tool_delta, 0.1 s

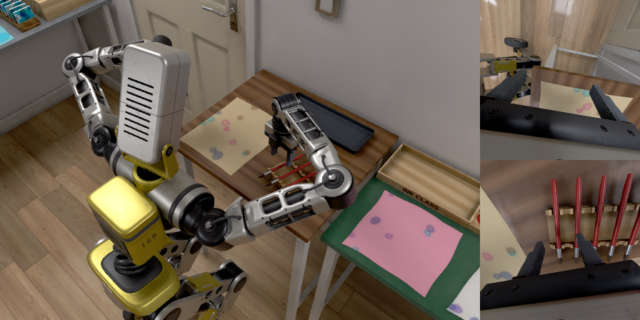R 99 934 834, 0 100 0, 65 0 -76, 55. L -263 892 1062, 0 100 0, 69 0 72, 110. Base. Camera 1004, -2 75 66, 100 3 0

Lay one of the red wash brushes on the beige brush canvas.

R506497532500500511475 L500500500 B500500500
